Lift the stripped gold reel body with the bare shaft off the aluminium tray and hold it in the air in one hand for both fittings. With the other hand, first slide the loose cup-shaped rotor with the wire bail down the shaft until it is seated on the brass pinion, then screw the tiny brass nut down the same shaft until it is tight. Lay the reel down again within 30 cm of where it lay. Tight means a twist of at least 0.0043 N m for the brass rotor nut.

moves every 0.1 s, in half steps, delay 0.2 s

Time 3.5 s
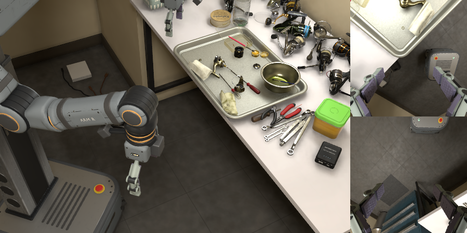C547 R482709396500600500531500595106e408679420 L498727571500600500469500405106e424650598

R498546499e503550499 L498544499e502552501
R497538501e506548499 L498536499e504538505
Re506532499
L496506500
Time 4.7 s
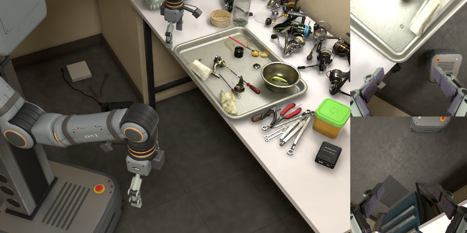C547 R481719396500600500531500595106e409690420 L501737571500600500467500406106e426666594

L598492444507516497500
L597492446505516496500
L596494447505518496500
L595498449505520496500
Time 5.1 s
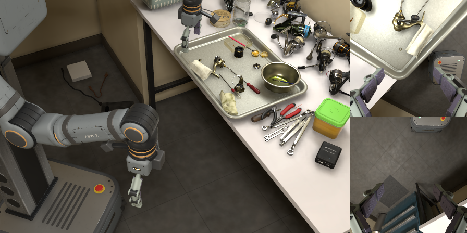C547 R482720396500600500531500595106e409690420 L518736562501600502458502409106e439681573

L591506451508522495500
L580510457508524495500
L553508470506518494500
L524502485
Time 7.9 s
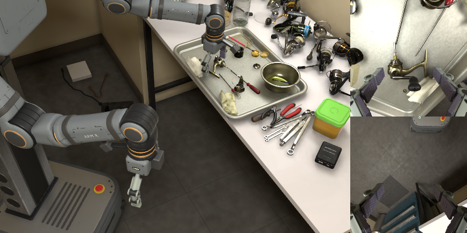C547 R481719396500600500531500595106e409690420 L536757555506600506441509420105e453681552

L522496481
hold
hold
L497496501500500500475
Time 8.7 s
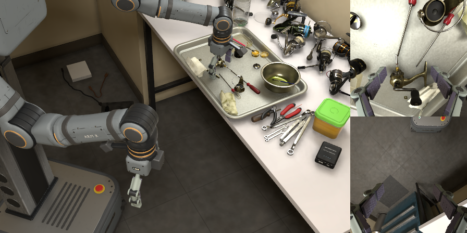C547 R481719396500600500531500595106e408690420 L541757552505600506441507419097e461675546

hold
hold
hold
hold
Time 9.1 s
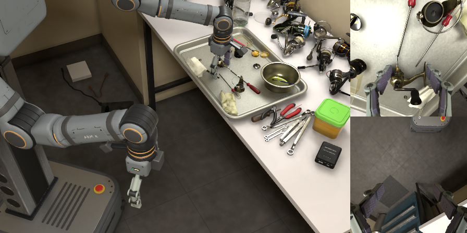C547 R481720396500600500531500595106e409690420 L542756551505600506441507419077e461674546

hold
L503492502
L508482503
L512466500
R497498501 L509450497
R497502505 L506432487497504498500
R497508512503500499500 L497424479489508495500
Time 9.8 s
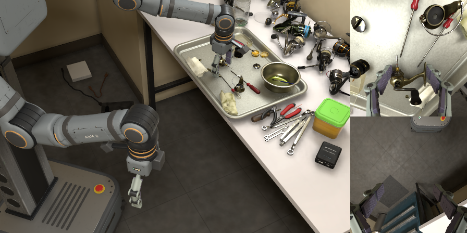C547 R482720396500600500531500595106e409690420 L544754551505600506441507419077e462674546

R499518523514506500500 L490424467478512493500
R501524536526512500500 L484428459468516491500
R502532549537518502500 L477436447460520491500
R502534556541520503500 L471444441457524489500
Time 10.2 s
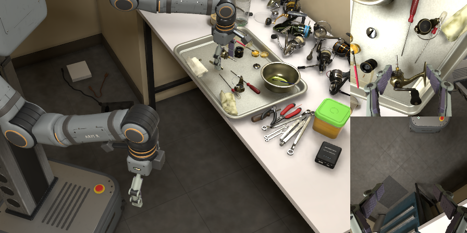C547 R482721398500600502532498595106e408690420 L544743548508600500439505421077e458677550

R501534560542522505500 L466450435457524489500
R500532559542522505500 L462454430457524489500
R499526557541522507500 L459456424456522491500
R499522554540524509500 L457460420456522491500
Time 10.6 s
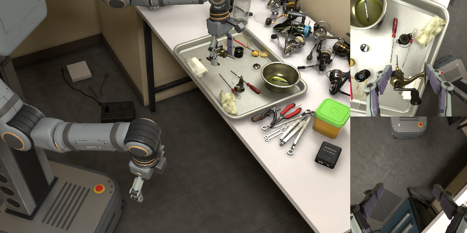C547 R483727407499597525543478588106e407690418 L540733539513596476429492430077e451680559

R500512545540524512500 L454462416457522489500
R499502538539524513500 L451464414457522489500
R501488524539524513500 L449466410457522489500
R502478516538526515500 L446470406457522489500
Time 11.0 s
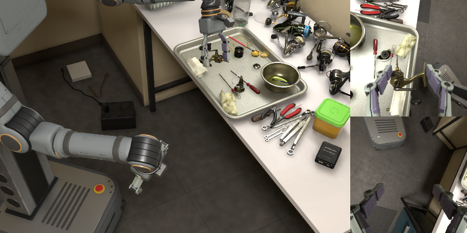C547 R483732418499587550558460571106e407690415 L532726524513585449418480446077e443683566

R504472505537526517500 L445472405457522489500
R504468500537524517500 L444474402457522489500
R506470499535524516500 L444476402455522488500
R506472499536524518500 L444478402455522488500
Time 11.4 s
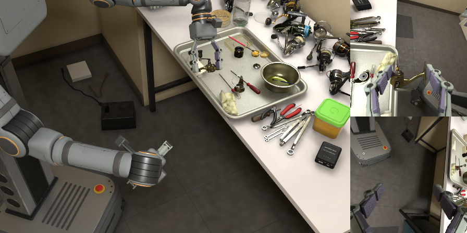C547 R484729421500575566570453554106e407689412 L524721510511571430412475461077e438685566

R506476502535524520500 L444482402458522487500
R506482506535524520497 L446484403458522487500
R503490514535524520500 L447486404458522487500
R503494518534524522500 L448488407457522489500
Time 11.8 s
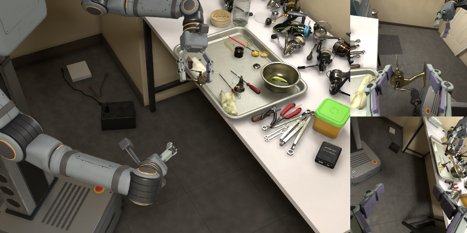C547 R485724421503557582583453530106e408686406 L514718491504548412405474482077e432691559

R502496523534522522500 L449490410457522489500
R503498525534522522500 L449494413460522488500
R503500525535522523500 L454496416460522488500
R503500525535522523500 L457498420460522488500
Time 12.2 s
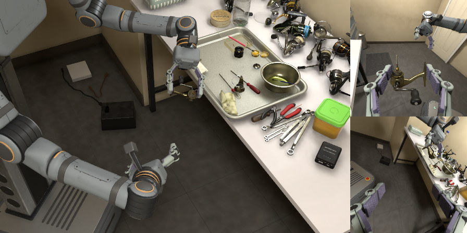C547 R486723423508542590591459511103e408686406 L506716476495527404402478499077e430695551

R504500524534522524500 L459500426460522488500
R504500524533522523500 L463502431460522488500
R504500524534520524500 L467504436460522488500
R503500525534520524500 L471504441463522488500
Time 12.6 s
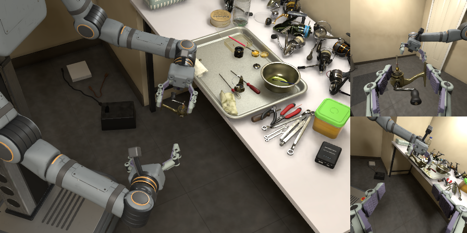C547 R487723428516524596596472491103e407687407 L499716462483503401402487516077e431696538

R503500525534520524500 L480502461475514491500
R502500523533520523500 L489500481
R499500516524514515500 L495498497498502499500
L496496502
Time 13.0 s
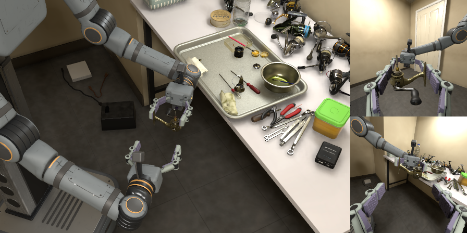C547 R488724432526508596596491475103e405689409 L494717451471483406405499530077e440692526

hold
hold
R500498500
hold
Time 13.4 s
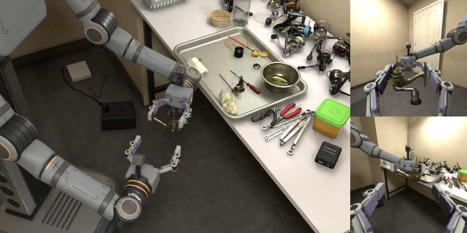C547 R488724434531500595595500469103e403691410 L493717451470482406405499531077e441691525

hold
hold
hold
R496496502
R495494504 L498496503
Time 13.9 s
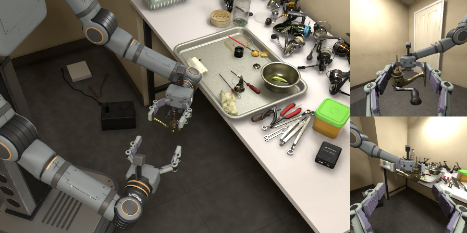C547 R489724433531500595595500469103e403690410 L493717451470482406405499531077e441691525

hold
L495496504
hold
L497498501
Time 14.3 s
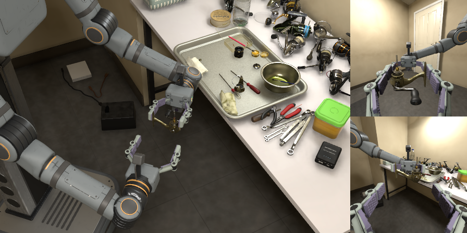C547 R488724434531500595595500469103e402691411 L493717451470482406405499531077e441691525

hold
R504498517
R510498547499500502500
R518498571
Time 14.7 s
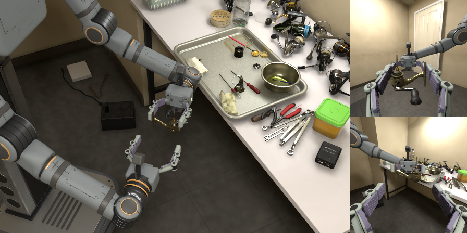C547 R488724434531500595595500469103e402691411 L493717451470482406405499531077e440691525

R520498580501498503500
R518500569
R515500555
R508498536
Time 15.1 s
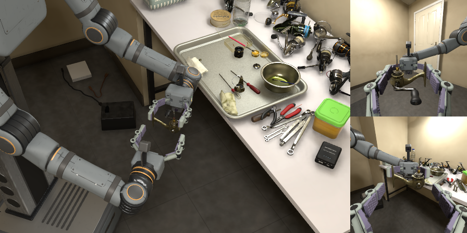C547 R491724445531500595595501469103e403692416 L493717451470482406405499531077e440691525

R501498520
R498498506
hold
R499498502500500500471
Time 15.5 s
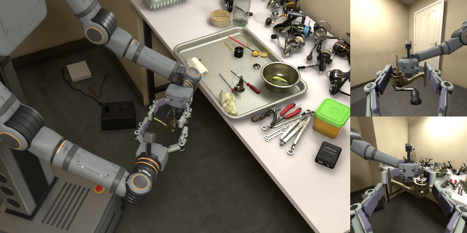C547 R493724451530500595595502470103e404692420 L493717451470482406405499531077e440691525

hold
R497498501
hold
hold
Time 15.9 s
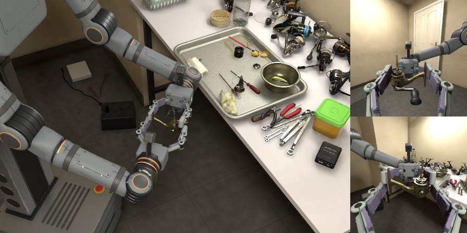C547 R493724451530500595595502470086e405692421 L493717451470482406405499531077e440691525

hold
hold
R496496502500500500493
R496496502500500500504
hold
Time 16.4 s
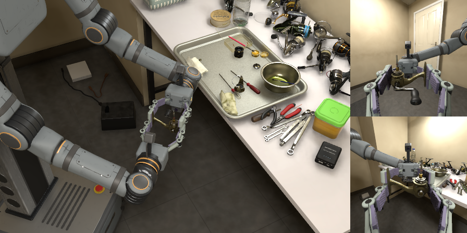C547 R494724451531500595595502469080e405692420 L493717451469482407405499531077e440691525

hold
hold
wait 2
L498498499498500499519
hold
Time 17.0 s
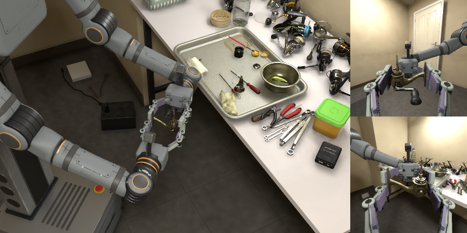C547 R493724451531500595595502469080e404692421 L493717451469482407405499531077e440691525

hold
hold
hold
hold
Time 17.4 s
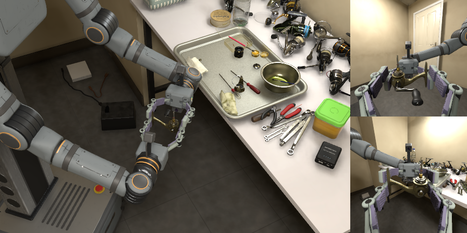C547 R493724451531500595595502469080e404692421 L493717451469481407405500531096e441691525

L504500519
L514506552
L524510577503498499500
L527510584506496502500
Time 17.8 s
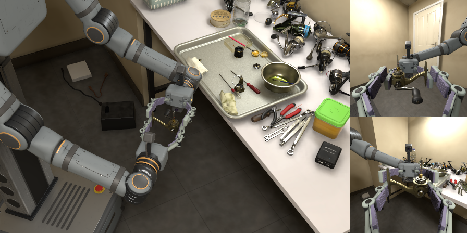C547 R493724451531500595595502469080e404692421 L494718452469481407405500531096e441691525

L526504574513492506497
L521496559524486511500
L519490548532482513495
L519484541536480514500
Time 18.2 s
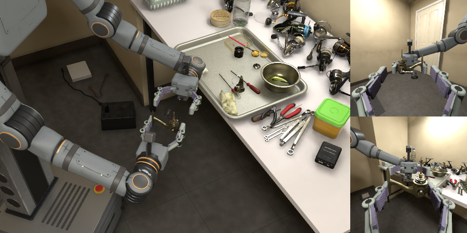C547 R493724451531500595595502469080e404692421 L499719466472486405404496528096e443690533

R500494500 L523482538536478514500
R507490497 L527482536536478514500
R518482495494500501500 L531480537535478516496
R529474492483500504500 L534478539535478516500
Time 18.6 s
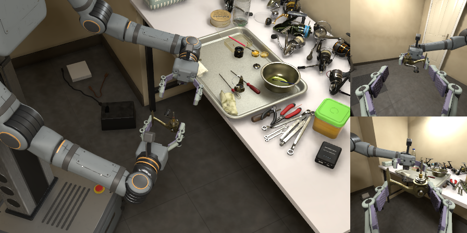C547 R494724451531500595595502469080e405692421 L504717474486508401402482512091e433694546

R540462490475500505500 L537478543536478514500
R548454488469502508500 L538478544536478514500
R555448485469502508500 L540478545536478514495
R559446486467502510500 L543478544536478514500
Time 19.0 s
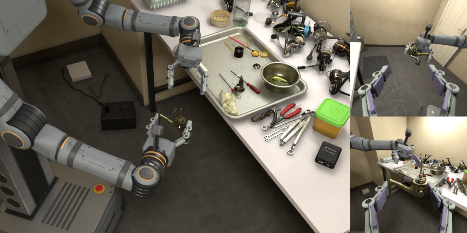C547 R499719450530510595595501470080e407691420 L509714481496527404404473496087e432693553

R560444484467500510500 L545478545536478514500
R560444484467500510500 L547478545536478514500
R559444483469500508500 L546478546536478514496
R559444483469502508500 L548478548538478515500
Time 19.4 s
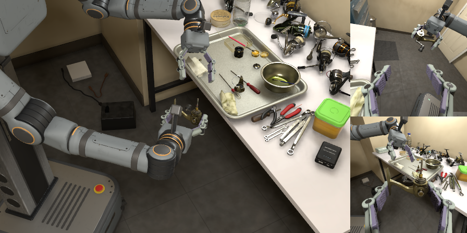C547 R511709447529533590595501469080e417685420 L518710490506550414409467475082e436689560

R559444483467502510500 L548478548538478515500
R559444483467502510500 L548478548538478515500
R546454487472500506500 L548480548538478515496
R527470491483500504500 L548480548538480515500
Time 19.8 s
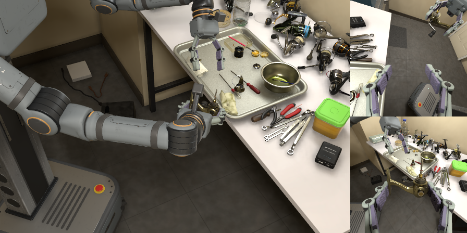C547 R521701445527549583595501468080e425677419 L526707497511567426416467458078e441686560

L548480548538480515500
L549480546538480515500
L547482545538478515500
L546482544539478513500
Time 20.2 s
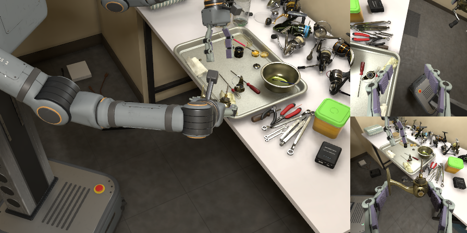C547 R526697443526558577595500469080e432668419 L535704506512582444425471441074e451682555

L544484543539478513497
L544486543539478513500
L542486542538480515500
L541488543538480515500
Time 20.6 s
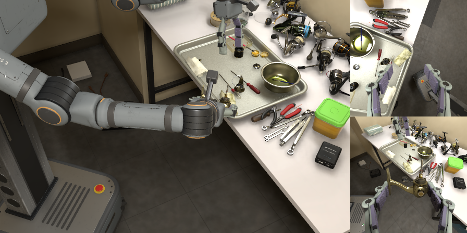C547 R526697443526558577595500468080e432669419 L544702514510593466437480425074e460675547

L545488545538480515500
L550490551539480513500
L541490543533484512500
L521492526
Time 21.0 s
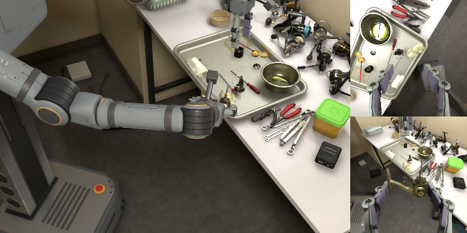C547 R526697443526558577595500468080e432669419 L553700522504599488449492415071e470664539

hold
hold
L494498498501500498500
hold
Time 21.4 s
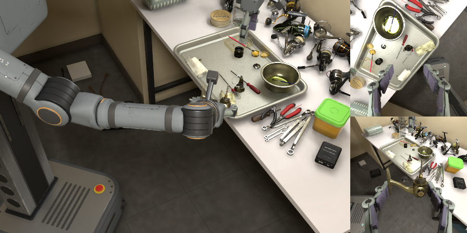C547 R526697443526558578595500469080e432669419 L557699527499600500454500411071e476651534

hold
hold
L494498498
R495498497 L492498497
